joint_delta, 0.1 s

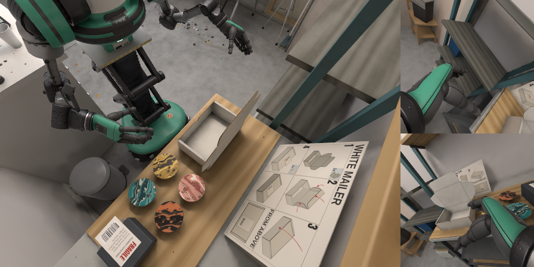R joints -1 19 18 128 72 -66 29, 447 -179 180, 15 89 -43, 99 -11 12, 96, tips 15 -12 123, 21 106 124, 4 106 125, -13 107 122, -28 104 102. L joints -15 20 25 143 17 -74 101, 435 355 145, 77 -41 -49, -29 -91 30, 96, tips 15 12 123, 21 -106 124, 4 -106 125, -13 -107 122, -28 -104 102. Torso joints 285. Base. Camera 786 -263 715, -29 32 -90, 70 72 4

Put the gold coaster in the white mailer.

B503491510
